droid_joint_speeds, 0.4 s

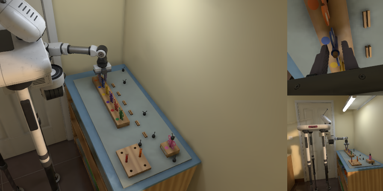R joints -93 92 87 121 86 91 63, 591 218 101, 0 -1 -100, 100 -3 0, 26. Torso joints 620. Base. Camera 155 -1020 1117, 40 64 -66, 88 -46 9

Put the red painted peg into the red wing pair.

[0.00, 0.03, -0.05, 0.00, -0.05, 0.02, 0.00, 0.74, 0.001, 0.000, 0.000, 0.000]
